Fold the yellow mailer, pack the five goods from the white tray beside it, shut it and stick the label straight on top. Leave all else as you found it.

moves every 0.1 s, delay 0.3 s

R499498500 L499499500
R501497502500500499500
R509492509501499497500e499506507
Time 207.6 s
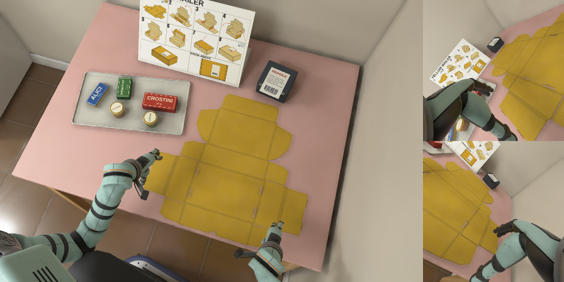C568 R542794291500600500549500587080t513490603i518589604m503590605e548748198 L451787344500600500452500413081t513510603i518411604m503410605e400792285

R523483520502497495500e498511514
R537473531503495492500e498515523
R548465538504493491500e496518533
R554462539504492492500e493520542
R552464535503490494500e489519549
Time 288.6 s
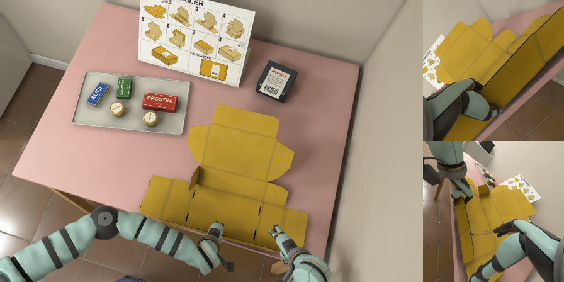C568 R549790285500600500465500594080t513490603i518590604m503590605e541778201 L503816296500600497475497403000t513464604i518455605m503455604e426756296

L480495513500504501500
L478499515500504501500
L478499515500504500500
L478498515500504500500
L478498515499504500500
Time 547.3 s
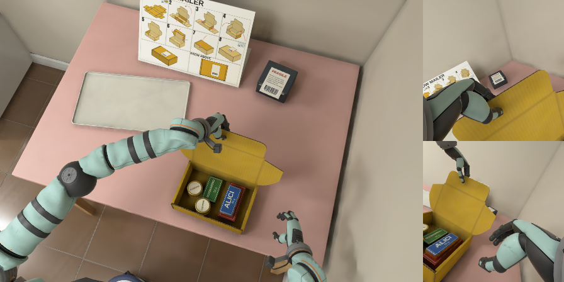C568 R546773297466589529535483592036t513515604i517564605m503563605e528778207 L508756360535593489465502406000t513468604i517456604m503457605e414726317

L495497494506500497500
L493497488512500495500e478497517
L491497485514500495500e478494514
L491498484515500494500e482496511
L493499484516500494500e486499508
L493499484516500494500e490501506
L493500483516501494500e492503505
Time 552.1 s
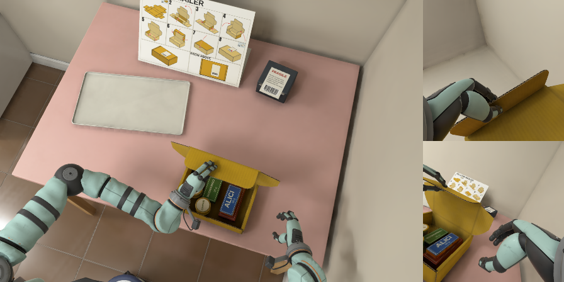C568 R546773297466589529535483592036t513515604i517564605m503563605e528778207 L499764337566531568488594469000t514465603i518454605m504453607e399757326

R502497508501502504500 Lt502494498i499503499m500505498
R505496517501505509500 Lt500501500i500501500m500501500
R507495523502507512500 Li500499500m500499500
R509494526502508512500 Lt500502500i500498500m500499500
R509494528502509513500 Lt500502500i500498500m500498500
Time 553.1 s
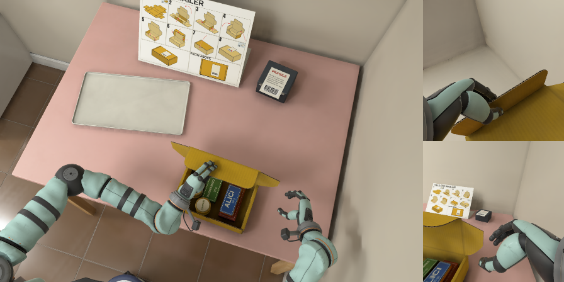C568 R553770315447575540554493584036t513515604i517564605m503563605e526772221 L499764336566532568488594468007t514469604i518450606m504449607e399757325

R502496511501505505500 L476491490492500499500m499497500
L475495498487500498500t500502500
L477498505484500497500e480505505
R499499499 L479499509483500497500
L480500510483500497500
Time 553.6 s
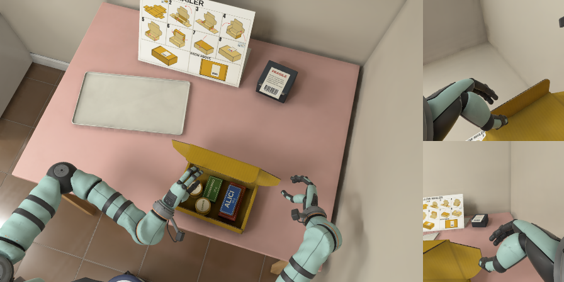C568 R556768325440564548563500578036t513515604i517564605m503563605e524766231 L487760329566537565489591460035t513484605i518436606m503436605e392760328

L480500510483500497500
L480500511483500498500e479500505
L480500511483500498500e478497505
L480500510483500498500e477497504
L480499510483500497500e477496503
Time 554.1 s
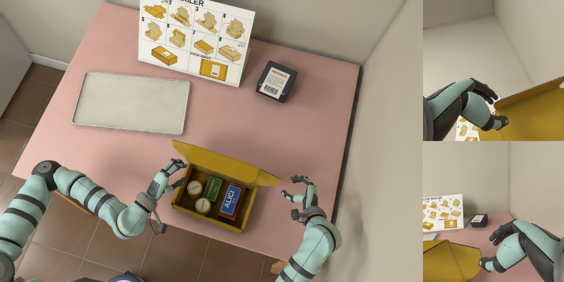C568 R556768325441564549563500577036t513515604i517564605m503563605e524766231 L477761333569553550492573433036t513484605i518436606m503436605e380763330

L480500510483500497500
L480500510483500498500
L480500510483500498500
L480500510483500498500
L481501511483500498500e473488501
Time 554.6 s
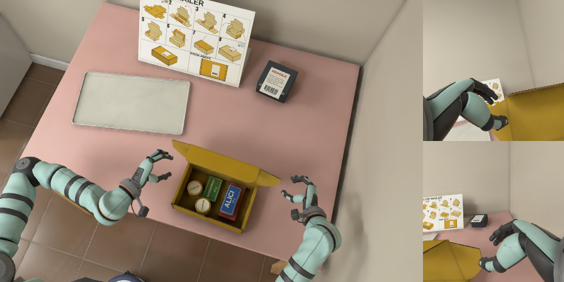C568 R556768325441564549563500577036t513515604i517564605m503563605e524766231 L466762339572563530495548412036t513484605i518436606m503436605e367761332

L482501512483500497500
L483502516483500497500
L486504520483501498500
L496505528487501499500
L506508534492500499500
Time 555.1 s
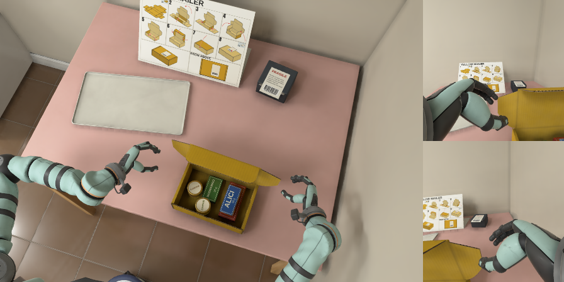C568 R556768325441564549563500577036t513515604i517564605m503563605e524766231 L456764345575565508496517402036t513484605i518436606m503436605e352756333

L512508532
L513507526
L508504515
L503500504
hold
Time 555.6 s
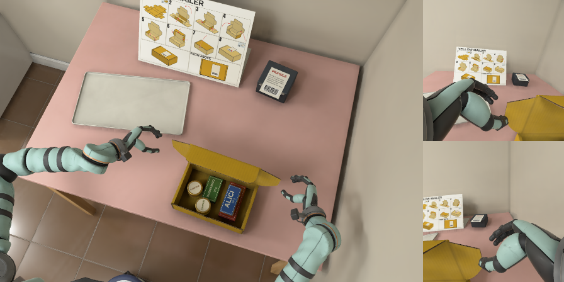C568 R556768325441564549564500577036t513515604i517564605m503563605e524766231 L458768360577564496495500400036t513484605i518436606m503436605e349755332

L499498498500500500500
hold
hold
hold
hold
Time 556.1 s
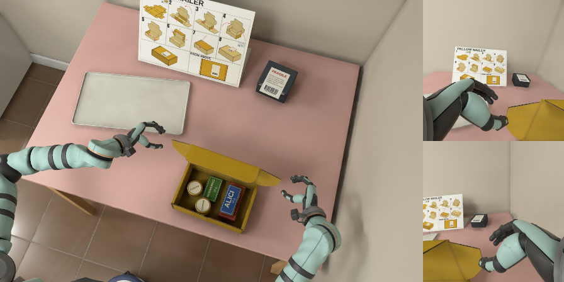C568 R556768325441564549563500577036t513515604i517564605m503563605e524766231 L459769363577564496495500400036t513484605i518436606m503436605e352756332

R499498498 L501499499
hold
R500498498 L501498500
hold
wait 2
R492505504500499500500 L507505496
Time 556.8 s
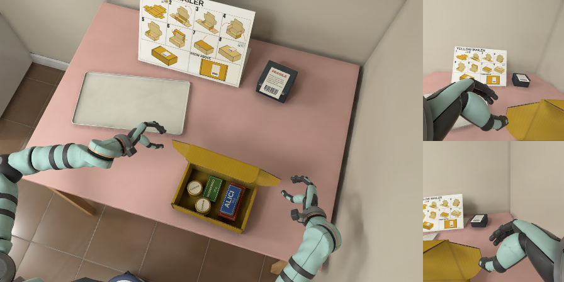C568 R556768325441564549563500577036t513515604i517564605m503563605e524766230 L460769363576564496495500400036t513484605i518436606m503436605e352756333

R485512510 L515511494
R484515512500499500500 L518513495500499500500
R485514511 L517513497e518508500
R484513510 L516513498
R486512509 L514511498
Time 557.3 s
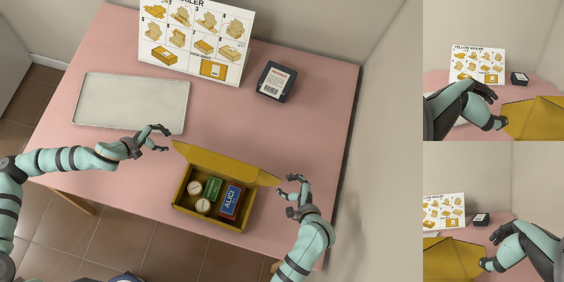C568 R552772328440564548563500578036t513515604i517564605m503563605e523768231 L464772362576564496495500400036t513484605i518436606m503436605e356759332

R491507505 L509505498
hold
hold
hold
L499499499
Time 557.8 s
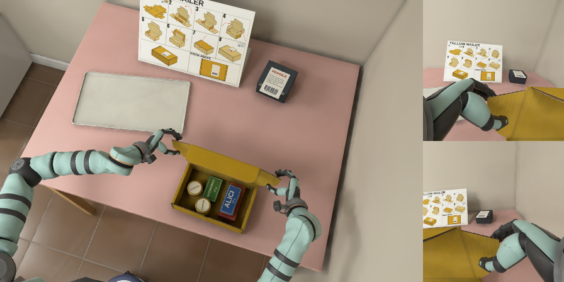C568 R546779333440564548562500578036t513515604i517564605m503563605e520772234 L472779361576564497496500400036t513484605i518436606m503436605e363762332

Rt500503500i500497500m500497500 Lt500497500i500504500m500503500
Rt500505500i500495500m500495500 Lt500494500i500507500m500505500
Rt500505500i500495500m500495500 Li500507500m500505500
Rt500504500i500495500m500495500 Lt500495500i500507500m500505500
Rt500504500i500495500m500495500 Lt500495500i500507500m500505500
R498498499t500504500i500495500m500495500 Li500507499m500505500
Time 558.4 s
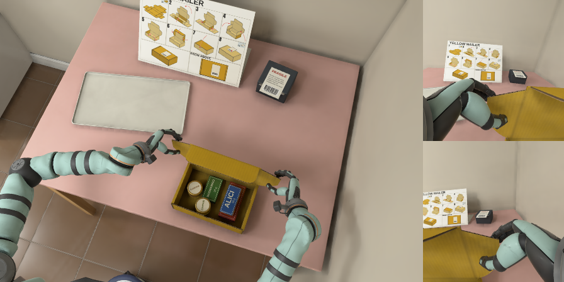C568 R546778333440564548562500578029t513518604i517560605m503560605e520772234 L472779361576564497496500400028t513481605i518441606m503439605e364763332

Rt500504500i500494500m500495500 Lt499496500i500507499m500505500
Rt500504500i500494500m500495500 Lt499495500i500506500m500505500
Rt500504500i500494500m500495500 Lt500495500i500505500m500505500
Rt500504500i500494500m500494500 Lt500495500i500505500m500505500
Rt500505500i500494500m500494500 Lt500495500i500505500m500505500
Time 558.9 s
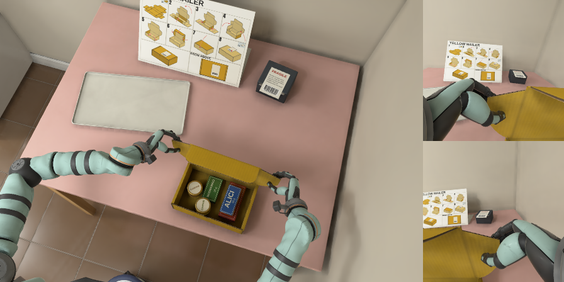C568 R546778333440564548562500578016t513524605i517552606m503552605e519772234 L472779361576564497496500400013t513474605i518451605m503447605e364763332

Rt500505500i500494500m500494500 L499498499t500495500m500505500
Rt500505500m500500499 Lt500499500m500506500
Rt500505500i500497499m500501499 Lt501494498i499504499m500501499
Rt500504498i500496498m500496498 Lt501488496i499507497m501502498
Rt501508497i500493497m501493498 Lt502484494i499509496m501503497
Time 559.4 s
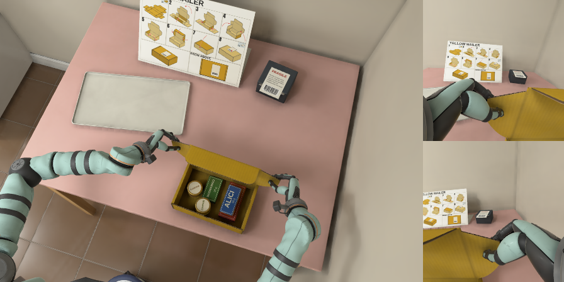C568 R546778333440564548562500578002t513530605i517544606m503545606e519772234 L472779361576564497496500400002t512469605i518457606m503453606e363763332

Rt501512495i499490496m501492497
Rt501513495 Li499507497m500502499
Rm500494498
hold
hold
R497498494501506500500 L498499493501494499500
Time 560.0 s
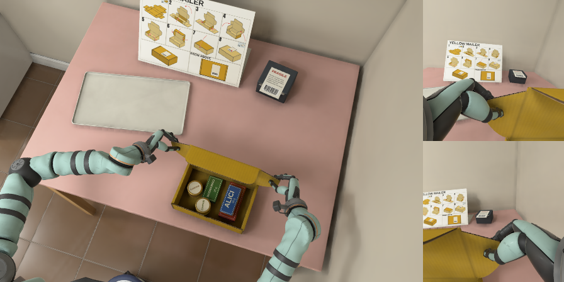C568 R546778333440564548562500578000t513531604i517541605m504544606e519772234 L472779361576564496496500400000t512469605i518459605m504455604e363763332

R494499489502512500500 L497499486502488498500
R491499486503515500500e494528480 L497499482503485498500
R488499485504516501500 L499499480503483498500e520525489
R486499486505516501500t504513495i499493497m500494496 L501499479503482497500e527534483
R484500488504516501500 L503500480504482496500e532537477
R482501491504516501500 L505501480503483497500t505486495e535536473
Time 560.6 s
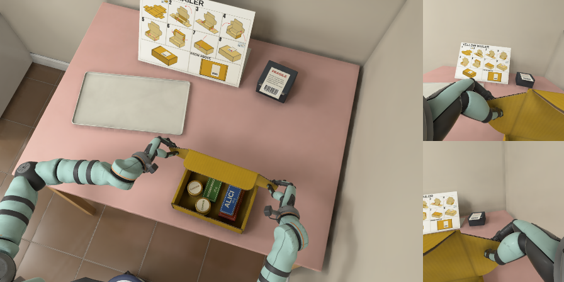C568 R544778329450563560576498565000t511532604i517541605m503545606e519780227 L470779357577562512513502401000t511469605i518459605m504454605e366767331

R481501492504515501500t504511497i500490496m501493497 L507501481503485497500e536533470
R482501494503513501500 L508501483502486498500e535528469
R484500496502512501500 L509500485502487498500e533521470
R485500499502511501500m501497499 L510500487501488498500i498510496m500499500e531515471
R485500501502511502500 L510500489501489498500m500501500e528509475
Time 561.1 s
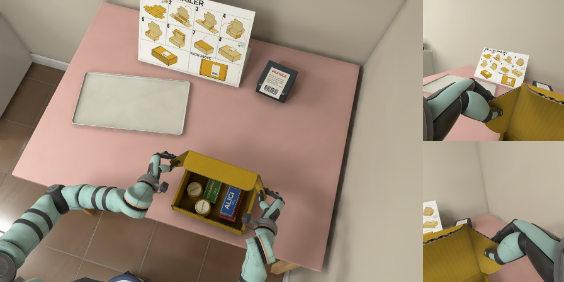C568 R537779323470557577592495540000t513532604i517544606m503543605e511794219 L472779348573557538543505410000t512468604i518457606m504456604e381785318

R484500502502511502500 L511500490501489497500e527506477
R483501501502510502500t499512495m500498499 L511502490501490497500e525506475
R483505497503506501500 L507505487502493497500e516508476
R484509493504502499500 L504509484504496497500e506510480
R486512491505500499500t497510496m500494497 L501513483504499498500e498513483
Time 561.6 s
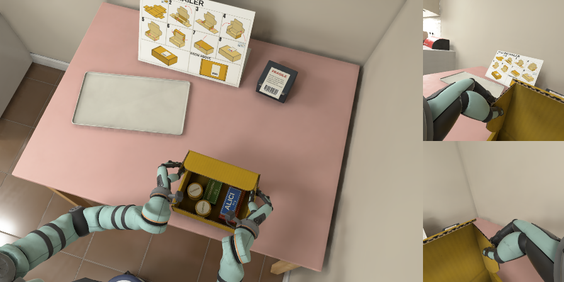C568 R532779322487553584598496518000t516532604i517546606m504543605e499801223 L476779343565553554562504422000t514468605i517456606m504457604e397793303

R488514490504498499500 L499514484504502498500t500487495m500502499e493514485
R490516491504496499500 L499515486504503498500
R492517492504495499500 L498517487504504499500e487511492
R493518493503495499500 L498519489504504499500t499489496m500503498e485512492
R493519494503495499500 L498519490503505499500
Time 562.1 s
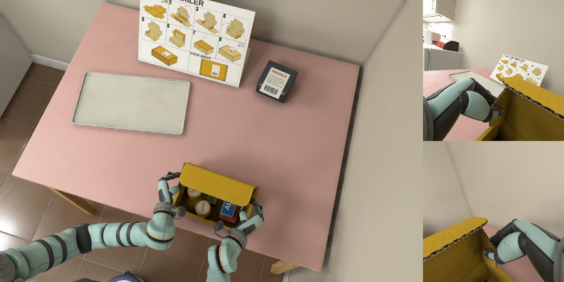C568 R527784316494546589599492511002t514532604i518549607m503545606e492807216 L475784336563546562567507426000t515467604i517453607m504455605e399800292

R494520495503494499500 L498520491502506499500
R495519496502494499500 L498519493502506499500
R496513499 L500512495501504500500
Rt502511497m501494498
Lt498489496
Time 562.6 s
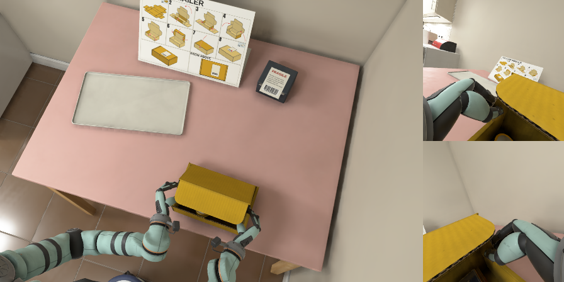C568 R525793311491539592598487515003t512531604i518550607m503545606e490812204 L473793331567539563564512424001t514467604i517452607m503455604e391806289

R496501503 L502502499
hold
Lt499492497i500511496m500503498
R497501503 Lt500497499i500504499m500501499
Lt500501500i500499500m500499500
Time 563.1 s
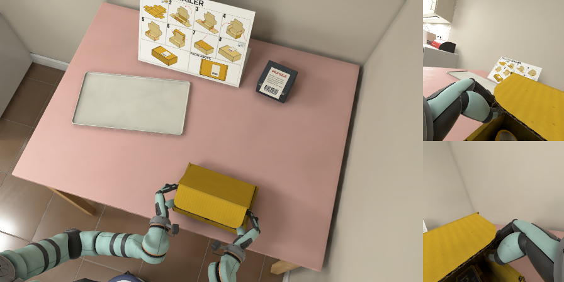C568 R525795310490538592598487516004t512531604i518550607m503545606e489812201 L473795330568538563564514424001t513467604i517452607m503455604e389806289

Lt500501500i499499500m500498500
Ri499482493m500495497 Lt500501500i499499500m500497500
Lt500502500i499498500m500497500
Lt499505500i499494499m500494501
Lt499512500i499487498m500489501
Ri495482493 Lt499512500i500489495m500491501
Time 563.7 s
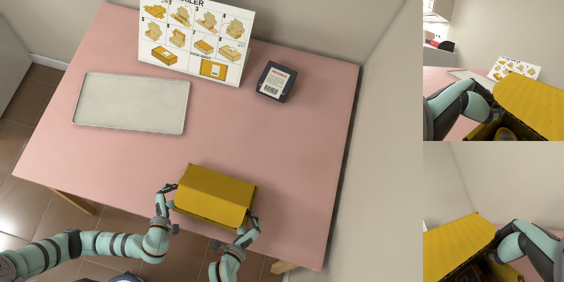C568 R525795310490538592598487517002t513532604i520549607m503545606e489812201 L473795330568539562563513423008t514471604i517449608m503453604e389806289

Lt499506500i501492495
Lt499500500i501497496
Ri491482493m500499500 Lt500498500i501501500
Lt500498500i501505503
hold
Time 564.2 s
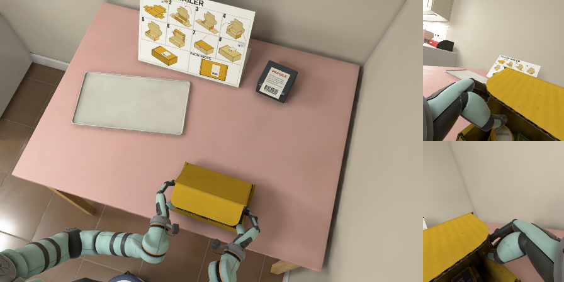C568 R525795311489539591598488517001t516531604i525547607m503542604e489812201 L474796330569539561562513423031t513482604i517436603m503441605e389807289

Li500505502
Li500505500
Li500505500
hold
Li500504500
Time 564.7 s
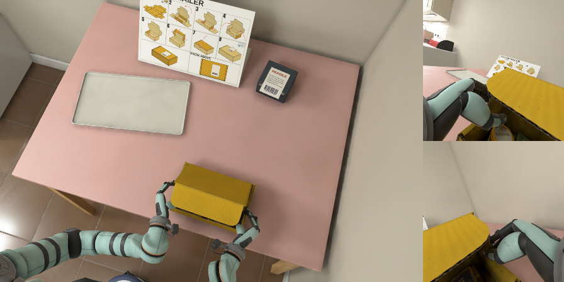C568 R525795311489539591598488517001t515531604i522547607m503542605e489812201 L473795330569539561562513422027t513480604i518439606m503441605e388807289

Rt500512496m501499500
L499499498i499504499
L495499492
L492499486
L490498482i500503499
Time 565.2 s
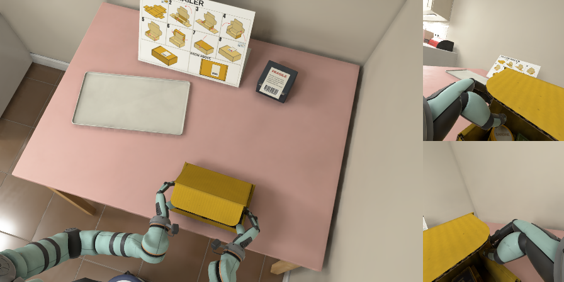C568 R525795311489539591598488517001t515531604i522547607m504543605e489812201 L473796330569539561562513423026t513480604i518441606m503441605e388806289

L487498482e491510483
L479498485e484512481
L471496489
L468493492500502501500i500499500
L470491494500505503500i500497501
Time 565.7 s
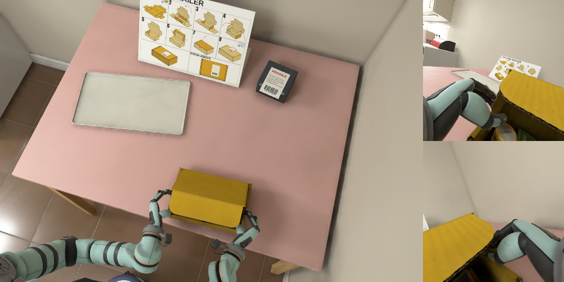C568 R525795311488539591598488518000t515531604i522545606m504542605e490812201 L468795322569539561561513422025t513480604i517443605m503441605e385810283

Rt501512496m499500500 L481487495500509506500
L493484497500513508500
L500482498500515509500e495493521
L502483498499514509500e499492520
L502489498500509506500
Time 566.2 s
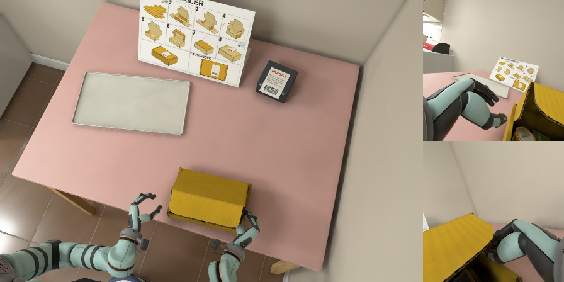C568 R525795311488539591598488518000t515531604i522545606m504542605e490812201 L455791318573544553552516416026t513480604i517442606m503441605e372814281

hold
hold
hold
L499499500
hold
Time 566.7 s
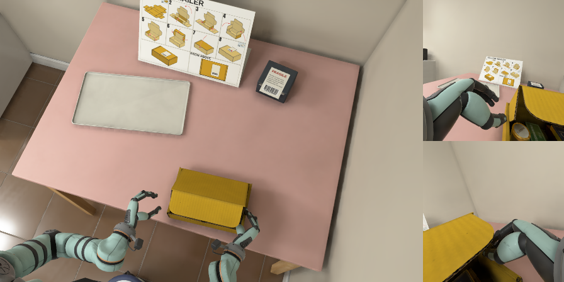C568 R525795311488539591598488518000t515531604i522545606m503542605e490812201 L456786317575552541535521409026t513480604i517442606m503441605e371811288

Rm501499499 L499499500
L499500501
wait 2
Rt501512496m500500501
hold
L500495499499504502500t500505500i500495500m500495500
L502488499499510506500t500511500i500489500m500489500
L504484498499514509500t500515500i500485500m500485500
L504483497499515510500t500518500i500483500m500483500
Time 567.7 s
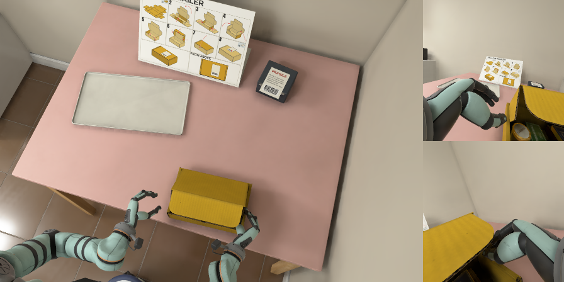C568 R525795311488539591598488518000t515531604i522545606m504542605e490812201 L456786317575552541535521409026t513480604i517442606m503441605e371811289

L504482498499515509500t500518500i500483500m500482500e508490517
L505482498499516509500t500516499i500486499m500484500
L505482498499516510500i500491498
L505483498500515510500
L506483499499515510500e516487514
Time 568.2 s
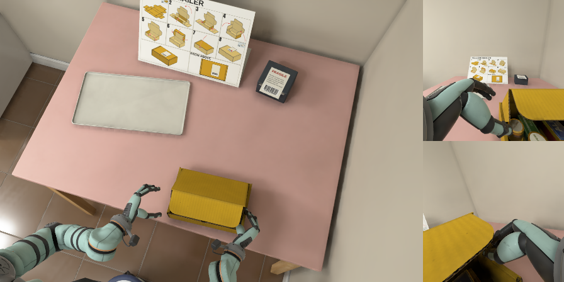C568 R525795311488539591598488518000t515531604i522545606m504542606e490812201 L458780316574564521509522403068t513501605i517420606m503420606e374807295

L508483500498515510500
L514486502496513511500e525481514
L522490505494510512500e528474519
L528492509492507513500e528466524
L533496512490503514500e527461524
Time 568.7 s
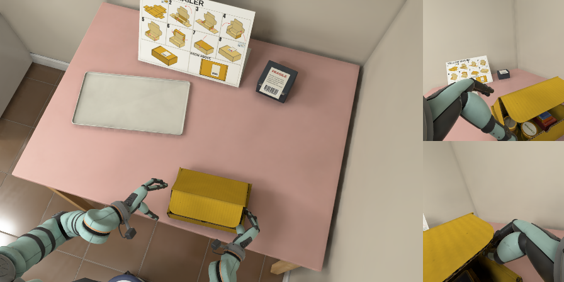C568 R525795311488539591598488518000t515531604i522545606m504542606e490812201 L462771315563578499476519405081t513510603i517413605m503410606e383801302

L536498515489500514500e530461517
L537499515489500514500e529458514
L534500514490500513500e526458511
L528499513492500511500e523462506
L519499508494499507500e516473502
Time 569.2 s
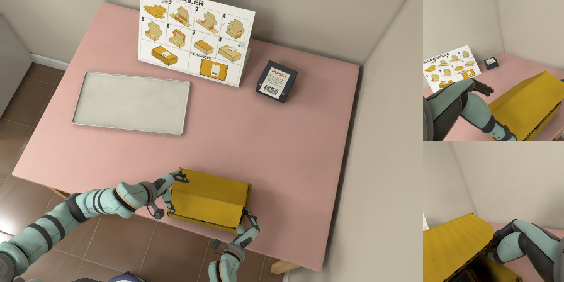C568 R525795311488539591598488518000t515531604i522545606m504542606e490812201 L477769320540589479464495407081t513510603i517413605m503410606e399782312

L508499503
Rt502512496m500499499
hold
L498499500500500500500
hold
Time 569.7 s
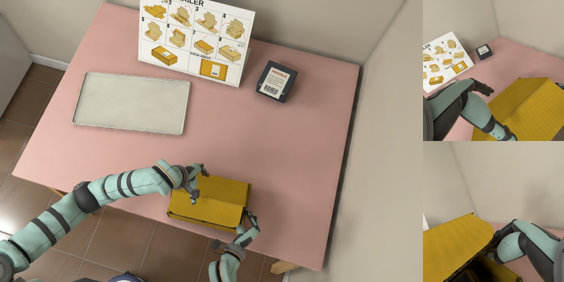C568 R525795311488539591598488518000t515531604i522545606m504542606e490812201 L490770325524591467466476409081t513510603i517413605m503410606e409766315

L499498500
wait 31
Rt500513496
hold
hold
hold
L493505494500496500500
L488512490500493500500
L488515490499493500500
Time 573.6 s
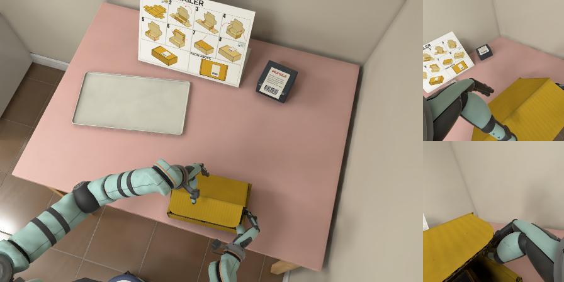C568 R525795311488539591598488518000t515531605i522545606m504542605e490812201 L490770325524591467466476409081t513510603i517413605m503410606e409766315

L491515491499495500500
L495515493
L497514495
L498508497
hold
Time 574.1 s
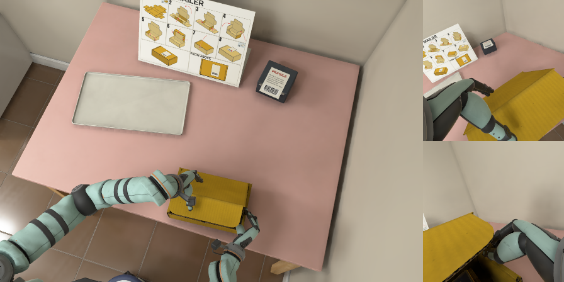C568 R525795311488539591598488518000t515531605i522545606m504542605e490812201 L486776321527591469475475406081t513510603i517413605m503410606e406772315

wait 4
L499498499
hold
hold
Lm500501499
hold
hold
hold
Lm500500501
Lt500498501i501500500m500502501
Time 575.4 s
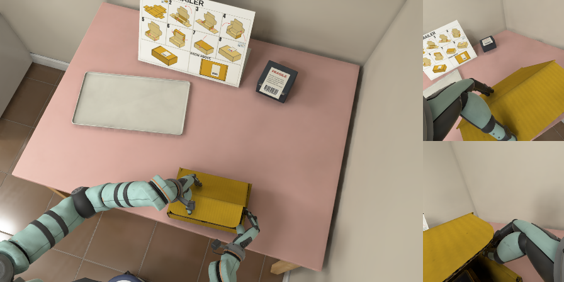C568 R525795311488539591598488518000t515531605i522545606m504542605e490812201 L486780320527591469475475406081t513510603i517413605m503411604e405775314

Lt500489501i500506500m500508500
Lt500484501i500511500m500501500
Lt500489501i500510500
Lt500499501i500501500m500502501
Li500500501m500505500
Lt500502500i500503501
Lt500498500m500505500
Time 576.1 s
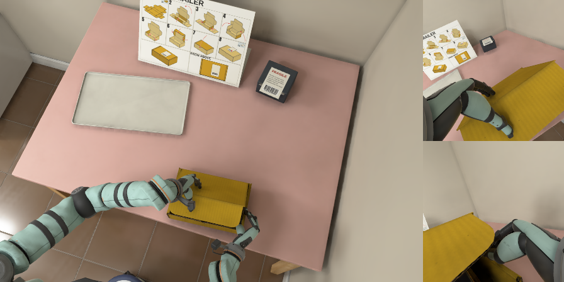C568 R525795311488539591598488518000t515531605i522545606m504542605e490812201 L486780320527591469475475406069t512499606i518421605m503412605e405775314

hold
Rt502513495 L499500498502500500500
L499502498506500498500m500504500
L499503499510500497500t500497500i500503500
L499504499512500497500
